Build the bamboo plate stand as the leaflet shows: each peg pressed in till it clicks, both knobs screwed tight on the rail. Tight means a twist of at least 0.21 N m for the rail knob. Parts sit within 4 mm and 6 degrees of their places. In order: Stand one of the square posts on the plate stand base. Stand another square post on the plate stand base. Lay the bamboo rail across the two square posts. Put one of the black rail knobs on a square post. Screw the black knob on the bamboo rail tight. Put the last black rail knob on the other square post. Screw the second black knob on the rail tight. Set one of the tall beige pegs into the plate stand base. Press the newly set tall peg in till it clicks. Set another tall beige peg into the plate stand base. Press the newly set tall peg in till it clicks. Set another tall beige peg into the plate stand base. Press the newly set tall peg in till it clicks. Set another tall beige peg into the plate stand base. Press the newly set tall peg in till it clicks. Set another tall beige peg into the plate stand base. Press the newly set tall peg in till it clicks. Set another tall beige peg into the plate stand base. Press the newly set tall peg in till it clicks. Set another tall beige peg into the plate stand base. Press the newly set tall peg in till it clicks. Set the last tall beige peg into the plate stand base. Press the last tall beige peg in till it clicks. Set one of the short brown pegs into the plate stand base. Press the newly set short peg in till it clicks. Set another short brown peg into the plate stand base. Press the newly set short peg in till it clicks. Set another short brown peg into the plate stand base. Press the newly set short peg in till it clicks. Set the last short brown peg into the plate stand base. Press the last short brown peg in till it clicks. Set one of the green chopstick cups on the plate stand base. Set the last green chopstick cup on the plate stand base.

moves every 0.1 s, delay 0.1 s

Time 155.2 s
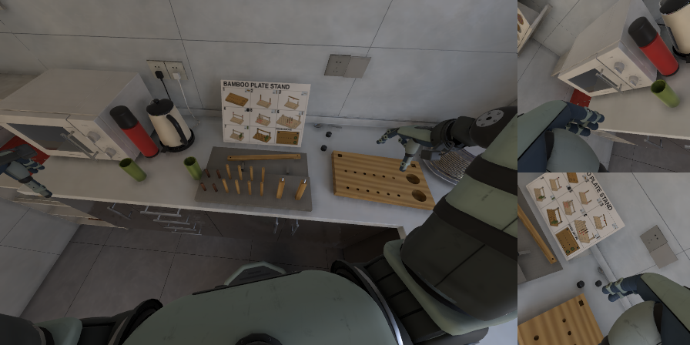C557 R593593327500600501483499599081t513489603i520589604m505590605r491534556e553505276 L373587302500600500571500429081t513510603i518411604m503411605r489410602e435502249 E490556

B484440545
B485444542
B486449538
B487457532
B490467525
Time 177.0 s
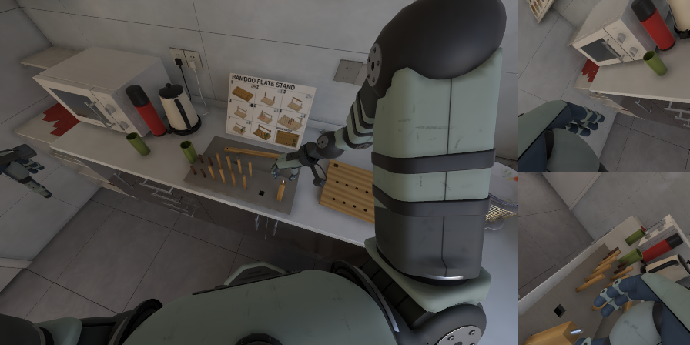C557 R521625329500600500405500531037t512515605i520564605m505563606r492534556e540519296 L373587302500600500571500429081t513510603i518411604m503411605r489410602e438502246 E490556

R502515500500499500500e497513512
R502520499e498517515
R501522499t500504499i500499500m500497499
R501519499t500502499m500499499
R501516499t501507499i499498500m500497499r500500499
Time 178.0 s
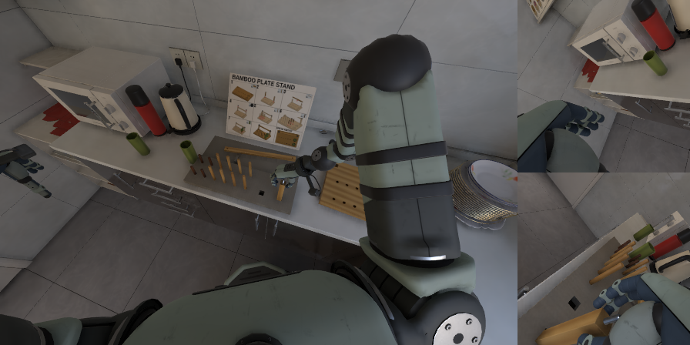C557 R522640329500600500405500531027t513521604i520561605m505560605r492534555e540530305 L373587302500600500571500429081t513510603i518411604m503411605r489410602e438502246 E490556

Rt500505500i500497500m500498500r500500499
Rt500500501i500497499m500499500r499500500
Rt500503500i500494499m500496500
Rt500504500i500495500m500496500r500500501
hold
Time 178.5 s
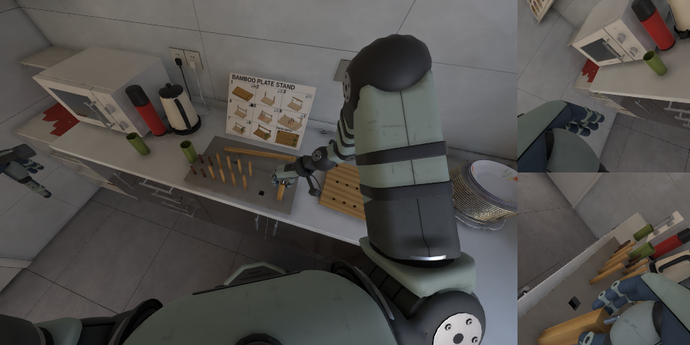C557 R522640329500600500405500531023t513522605i520557605m505557605r491534555e540530305 L373587302500600500571500429081t513510603i518411604m503411605r489410602e438502246 E490556

Rt500504500i500496500m500496500
Rt500499500m500496500
Rt500504499i500498500m500499500
Rt501513496i499496499m500497498r500500498
Rt502520493i499493498m500494497
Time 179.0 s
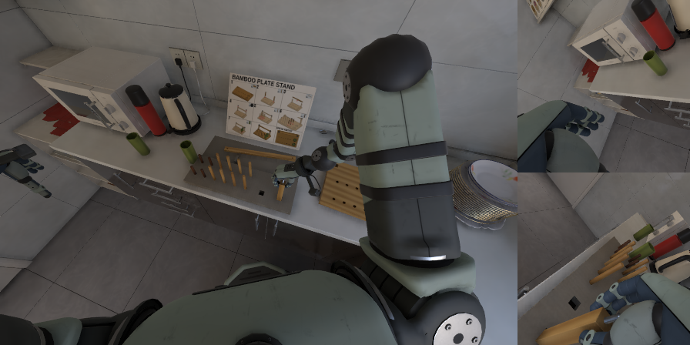C557 R522640329500600500405500531018t513524605i520554605m505554605r492534556e540530305 L373587302500600500571500429081t513510603i518411604m503411605r489410602e438502246 E490556

Rt502520493i498491497m500492497r500500497
Ri498490496m499491496
R501498499r500500498
R501494499i499490497r500500498
R500488499r500500498
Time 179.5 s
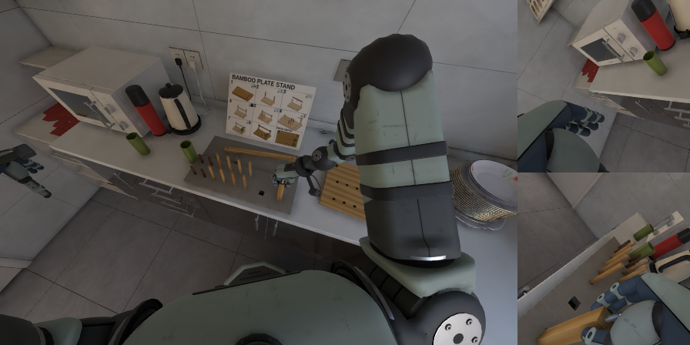C557 R522639329500600500405500531015t513526604i519554605m505554604r492534552e540530305 L373587302500600500571500429081t513510603i518411604m503411605r489410602e438502246 E490556

R500484499
R501483499m500492497r500500498
R501485500
R500488499
R500494499r500501498
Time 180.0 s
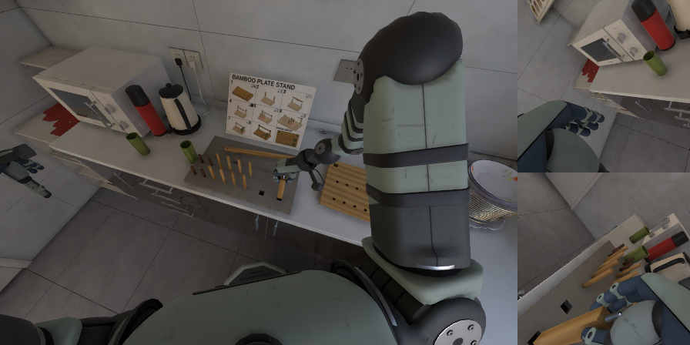C557 R522632330500600500405500531015t513526604i520554605m505554605r492534549e540525301 L373587302500600500571500429081t513510603i518411604m503411605r489410602e438502246 E490556

hold
hold
R504492502500502500500t501515495i499492498m500493498r500501499
R507485505500506500500t501512496i499494498m500495498
R512484510500510500500t501510497
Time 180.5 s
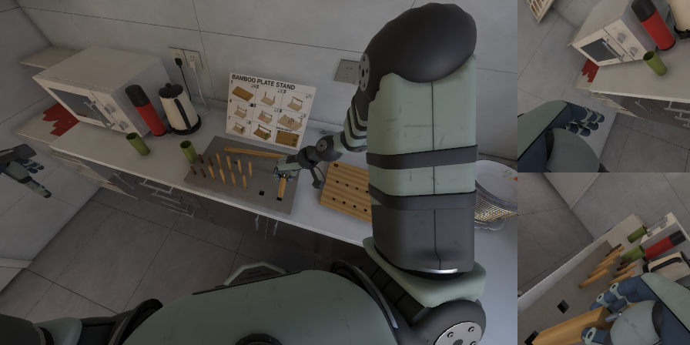C557 R523629330500600500406500533015t513526604i520554605m505554605r492535547e540523299 L373587302500600500570500429081t513510603i518411604m503411605r489410602e438502246 E490556

R516486514500513500500t501509498i499495499m500496499r500501500
R518488517500516500500t501508498i500496499
R520490518500518500500t501508498m500497499
R522491518500518500500t501507498
R523492518500517500500i499497499r500499501
